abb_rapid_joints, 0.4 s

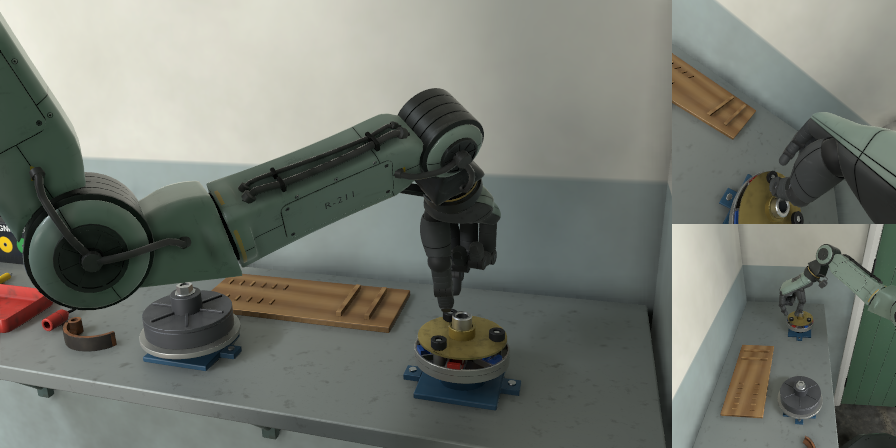R joints 57 14 90 26 -78 -45, 463 -410 110, 1 -1 -100, 98 -21 1, 11, tips 20 35 149, 21 78 151, 8 52 88, -14 49 79. Torso joints 818. Base. Camera -351 -447 493, 92 20 -34, 20 -98 -5
MoveAbsJ [57.4,14.5,90.2,26.2,-77.7,-45.1], vmax, fine, tool0;
g_MoveTo 11.2;
Set_thumb [19.9,34.6,148.9];
Set_index [20.7,77.8,150.6];
Set_middle [7.7,52.2,88.3];
Set_ring [-13.8,48.7,78.9];
Set_torso [817.9];
Set_base [0.0,0.0,0.0];

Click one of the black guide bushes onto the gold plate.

MoveAbsJ [57.9,15.9,88.8,28.0,-80.4,-48.7], vmax, fine, tool0;
g_MoveTo 10.8;
Set_thumb [19.8,34.8,148.9];
Set_index [20.6,77.4,150.5];
Set_middle [7.5,52.5,89.0];
Set_ring [-13.8,48.7,79.0];
Set_base [0.1,0.0,0.0];
